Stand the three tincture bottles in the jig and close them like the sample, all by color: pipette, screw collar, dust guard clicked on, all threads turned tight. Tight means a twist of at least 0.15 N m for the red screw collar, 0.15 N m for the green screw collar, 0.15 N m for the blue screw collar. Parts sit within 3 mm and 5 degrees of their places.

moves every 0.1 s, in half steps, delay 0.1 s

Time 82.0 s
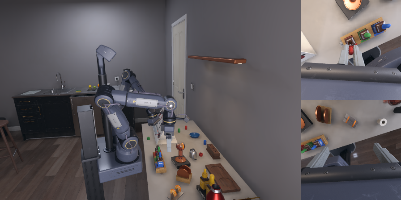C515 R521622468500600500483500401110e444550464 L508650563523597489455500411011e455548620

hold
hold
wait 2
L499500504
hold
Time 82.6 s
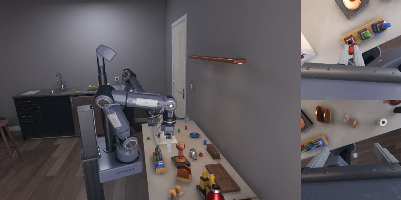C515 R521622468500600500483500401110e444550464 L508651563522597489455500411011e455548620

hold
hold
L500510500498500498500
L500522500497500495500
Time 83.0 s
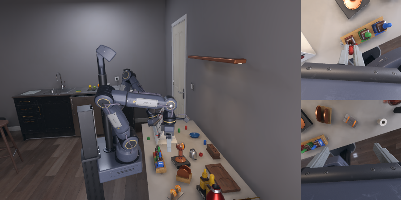C515 R521622468500600500483500401110e444550464 L508652564523597488455500411011e456549620

L498530500
L496536501
L498550502
L498562502
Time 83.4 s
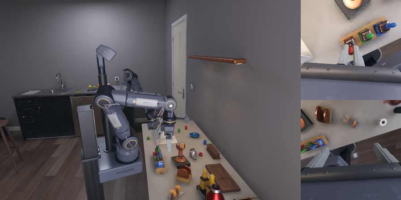C515 R521622468500600500483500401110e444550464 L508658564524596488455500411011e459549619

L498560502
L498552500
L498536502
L498520502
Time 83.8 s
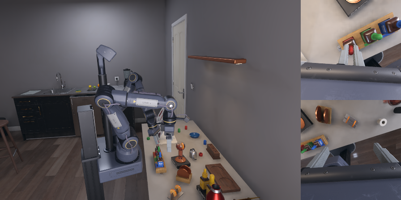C515 R522622468500600500483500401110e444550464 L508671563524596488455500411011e468552612

L498508502
hold
hold
R509504496500510500493 L498498502500500500514
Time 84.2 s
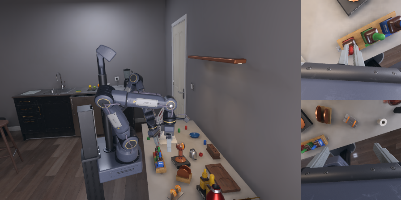C515 R521622468500600500483500401110e444550464 L508673563524596488455500411011e470553610

R525512487500524500475 L498496502
R550522476500542500500 L500484502
R569530466500556500460 L498466502
R580534460500566500460 L496442507
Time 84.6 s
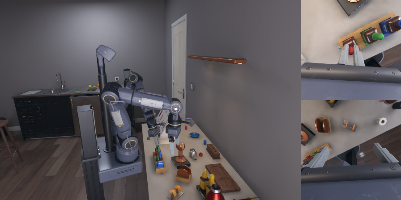C515 R530626464500600501461500408105e452547467 L508671563524596488455500411018e469553611

R580536460498568498460 L490428516
R580536460498568498462 L476430542
R583536459500570500474 L465434568
R583534459500570500500 L458442581
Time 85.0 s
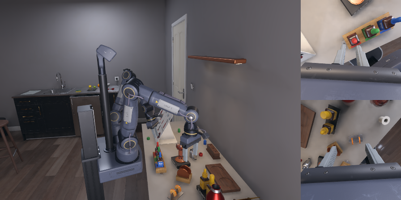C515 R548634455499600500420500440063e476545476 L505656570524596488455500411025e455549621

R583538459498570498500 L455448584
R580542460498570498500 L454452586
R580546460498570498500 L454452588500498500500
R578552462498570498500 L452456590502488502500
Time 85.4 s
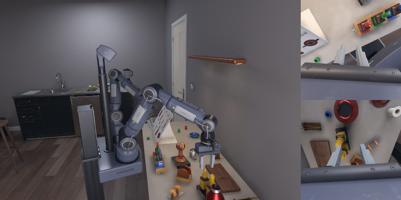C515 R569644445499600500400499495044e507556482 L495643591525596487456500410025e419545625

R574558463500570498500 L447460591503474505500
R569566466500572498500 L445466594504460509500
R562574469498572498500 L440470595504448511500
R555580475498570498500 L440474597501442513500
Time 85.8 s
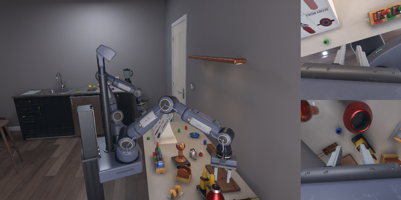C515 R583657438499600500409499541044e521568481 L485636608522597494477500403025e403545616

R544582479500568498500 L439476593501442513500
R534590485500570498500 L436476597501442513500
R525592489500568498500 L436474597499442512500e493498458
R514582493500558498500 L436476595497442514500e507494467
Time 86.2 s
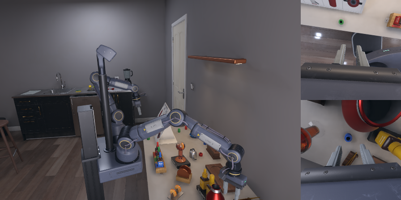C515 R592679433500600500446500584044e535591478 L470630631514599503524499403025e393546603

R505566495498546500500 L436476595497442514500
R502540500498528500500 L437476593495444511500
R500524502500514498500 L437476593496444509500
R498510502 L444480580496450509500
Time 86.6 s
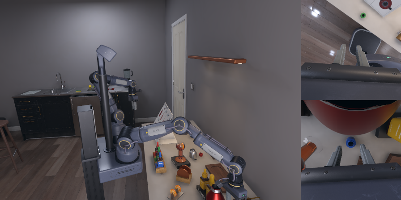C515 R594690433500600500468500595044e538599478 L457624650504600502562499422025e397545600

L456484562494460507500
R498498502500500500500 L470488545497474505500
L479494528500488502500
hold
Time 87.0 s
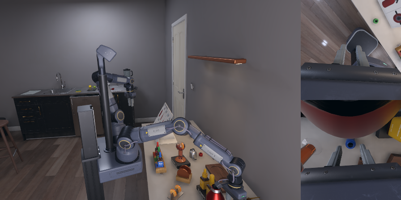C515 R594690433500600500468500595044e538599478 L451622660501600500577499436025e401544602

hold
L498500502
hold
R498500502
R498510500
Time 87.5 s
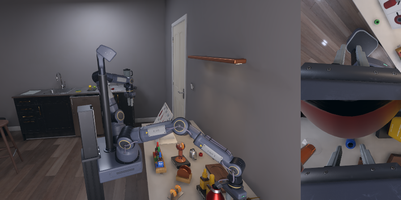C515 R593690433500600500468500595044e538599478 L450622661501600500577500436025e401544602

R498522500
R498532500
R498538500
R498530500
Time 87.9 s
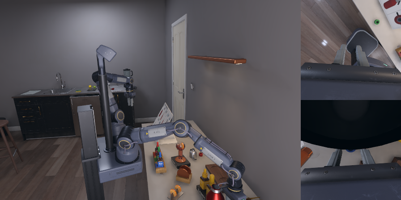C515 R593697433500600500468500595044e539603477 L450622661501600500577500436025e401544602

R498516500
R500506502
hold
R498498502
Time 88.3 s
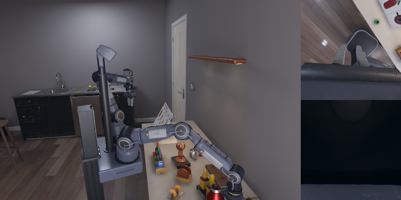C515 R594700433500600500468500595044e540605477 L450622661501600500577500436025e401544602

R498498500498500500460
R498498500498500500460
R498498502500500500460
R498498502500500500463
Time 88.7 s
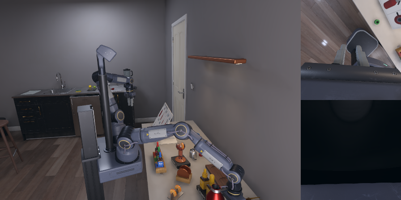C515 R594700433500600500468500595030e540605477 L450622661501600500577500436025e401544602

hold
hold
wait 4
R498482500
R498462500
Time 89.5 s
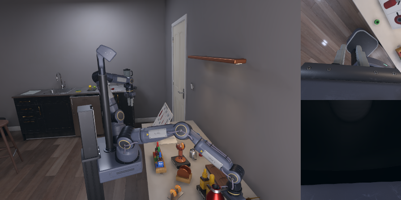C515 R594700433500600500468500595028e540605477 L450622661501600500577500436025e401544602

R496434501
R493412503
R491400504
R487396505
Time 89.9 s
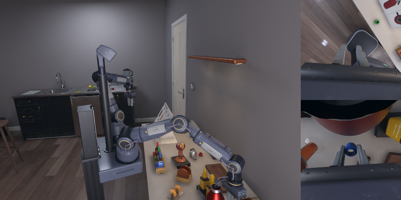C515 R593684433500600499468501595028e538596479 L450622661501600500577500436025e401544602

R481398510
R474400515
R463404519
R452408522
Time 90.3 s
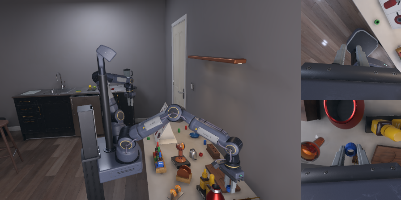C515 R589662435500600499468501595028e531581482 L450622661500600500577500436025e401544602

R438424531e448424534
R426444537e441426534
R417468543
R410490546
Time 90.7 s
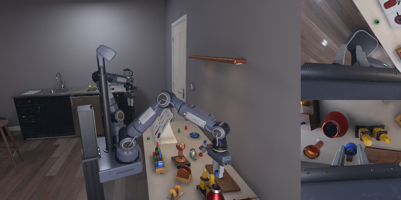C515 R575648443501600499468501595028e519564489 L450622661500600500577500436025e401544602

R408512547
R414528545
R426550537
R443568526 L498498500
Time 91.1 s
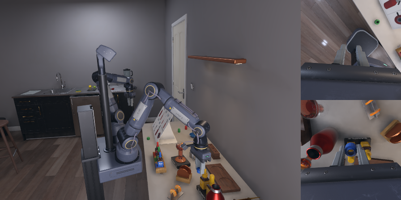C515 R556652453500600499468501595028e503552492 L450622661501600500577500436025e401544603

R464572517
R482564508
R493544503
R498526502
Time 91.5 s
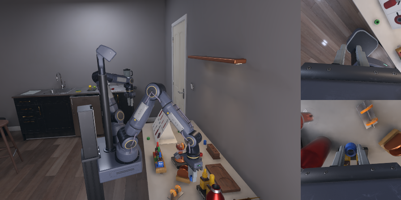C515 R549667456500600499468500595028e507553492 L450622661501600500577500436025e401544602

R498510500
R498502500
hold
hold
hold
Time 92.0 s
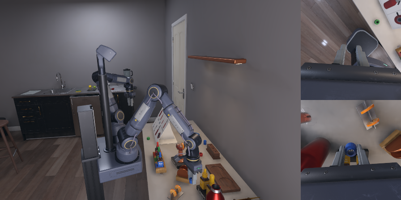C515 R549669456500600499468500595028e508554492 L450622661501600500577500436025e401544602

B501506500
B502517500
B504529500
B505539500
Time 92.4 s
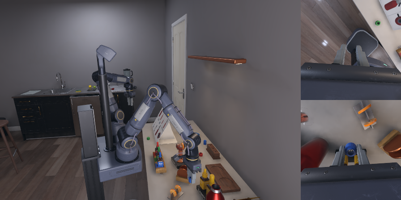C515 R548669460500600500468500595028e507554495 L449621664500600500577500436025e400544606

B506548500
B507554499
B508560499
B508562500
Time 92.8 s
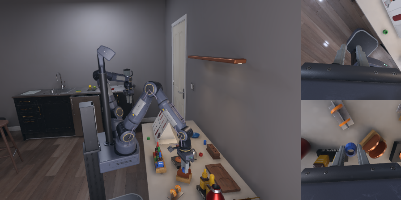C515 R543669482500600500469500595028e502554515 L444622687501600500577500436025e396544626

B508563500
B508563499
B507558499
B507551500
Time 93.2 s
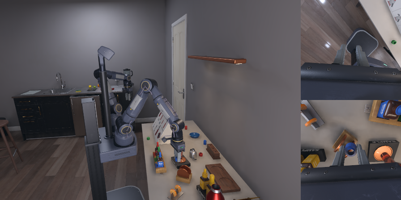C515 R536669510500600499469501595028e496554542 L438622715501600500577499436025e390544653

B506545500
B505536500
B503525500
B501513500
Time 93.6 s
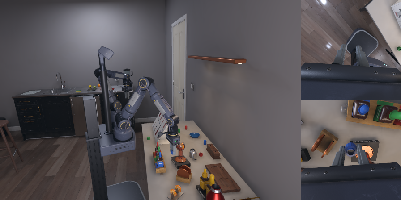C515 R532668528500600499469501595028e491554562 L434622733501600500577499436025e385544673

hold
hold
hold
hold
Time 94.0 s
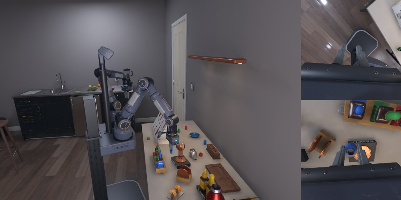C515 R532669529500600500469500595028e490554565 L434622734501600500577500436025e384544676

hold
hold
hold
R494496499500490500500
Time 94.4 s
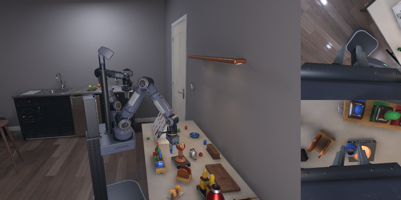C515 R532669529500600499469501595028e490554565 L433622734501600500577500436025e384544676

R490494500500476500500
R484490499500456500500
R478488497500440500500
R474486498500432500500
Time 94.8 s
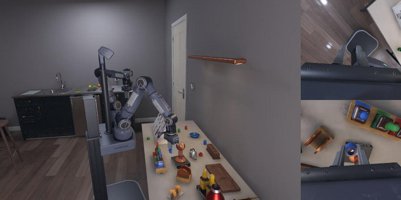C515 R529667529500600499441501581028e486552562 L434622734501600500577500436025e384544676

R474486498500428500500
R474484498500428500500
R474484498502428502500
R474484498502428502500
